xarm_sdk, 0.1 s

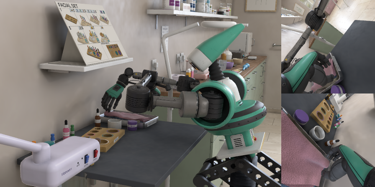R 723 -173 856, 33 -10 -94, 13 99 -6, 46, tips 15 16 124, 21 77 126, 4 77 125, -12 77 121, -28 80 110. L 467 -107 901, 30 -9 -95, 11 99 -6, 30, tips 15 -24 125, 21 -70 126, 4 -69 126, -13 -70 122, -28 -72 109. Base. Camera -192 1761 1343, 35 -92 -18, -93 -36 2
right.set_servo_cartesian([723.5, -173.1, 855.8, -176.5, 19.6, 173.5])
right.set_gripper_position(405)
right.move_thumb(15.1, 16.2, 124.4)
right.move_index(20.8, 76.8, 125.6)
right.move_middle(3.7, 77.0, 125.1)
right.move_ring(-12.3, 77.4, 121.3)
right.move_little(-28.1, 79.5, 109.6)
left.set_servo_cartesian([466.8, -106.6, 901.3, -176.3, 17.7, 175.0])
left.set_gripper_position(270)
left.move_thumb(14.8, -23.9, 124.6)
left.move_index(20.9, -69.6, 125.7)
left.move_middle(4.4, -69.1, 125.6)
left.move_ring(-12.8, -69.5, 121.5)
left.move_little(-27.7, -71.5, 109.2)
base.move(0.0, 0.0, 0.0)

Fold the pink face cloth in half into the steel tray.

right.set_servo_cartesian([727.3, -173.5, 844.0, -176.5, 19.7, 173.5])
right.set_gripper_position(402)
right.move_thumb(15.2, 16.0, 124.4)
right.move_index(20.8, 76.9, 125.6)
right.move_middle(3.8, 77.1, 125.0)
right.move_ring(-12.3, 77.6, 121.4)
right.move_little(-28.0, 79.7, 109.6)
left.set_servo_cartesian([466.7, -106.6, 901.4, -176.3, 17.7, 175.0])
left.move_thumb(14.9, -23.5, 123.8)
left.move_middle(4.4, -69.0, 125.7)
left.move_ring(-12.7, -69.3, 121.5)
left.move_little(-27.6, -71.2, 109.2)
base.move(-0.1, 0.2, 0.0)
